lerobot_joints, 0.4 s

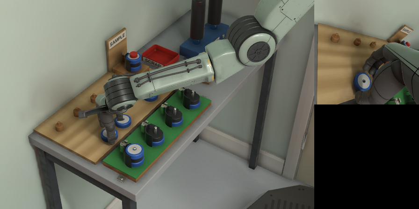R joints -31 32 47 -38 -81 95, 657 201 41, 0 0 -100, 53 -85 0, 56, tips 19 18 148, 30 94 150, 8 94 150, -13 49 80. Torso joints 720. Base. Camera 195 1219 1071, 23 -73 -64, -96 -29 0
{"j1.pos": -30.8, "j2.pos": 32.1, "j3.pos": 47.2, "j4.pos": -37.7, "j5.pos": -80.9, "j6.pos": 95.4, "grip.pos": 49, "thumb_x.pos": 19.4, "thumb_y.pos": 18.3, "thumb_z.pos": 148.4, "index_x.pos": 30.5, "index_y.pos": 93.6, "index_z.pos": 149.9, "middle_x.pos": 8.1, "middle_y.pos": 93.7, "middle_z.pos": 149.6, "ring_x.pos": -13.4, "ring_y.pos": 48.5, "ring_z.pos": 79.8, "t1.pos": 719.6, "forward.pos": 0.0, "left.pos": 0.0, "turn_left.pos": 0.0}

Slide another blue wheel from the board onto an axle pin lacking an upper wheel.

{"j1.pos": -30.8, "j2.pos": 32.8, "j3.pos": 44.2, "j4.pos": -37.9, "j5.pos": -78.9, "j6.pos": 96.9, "grip.pos": 40, "thumb_x.pos": 19.4, "thumb_y.pos": 23.3, "thumb_z.pos": 148.4, "index_x.pos": 30.4, "index_y.pos": 88.6, "index_z.pos": 149.9, "middle_x.pos": 8.1, "middle_y.pos": 88.7, "middle_z.pos": 149.6, "ring_x.pos": -13.4, "ring_y.pos": 48.5, "ring_z.pos": 79.9, "t1.pos": 719.6, "forward.pos": 0.0, "left.pos": 0.0, "turn_left.pos": 0.0}
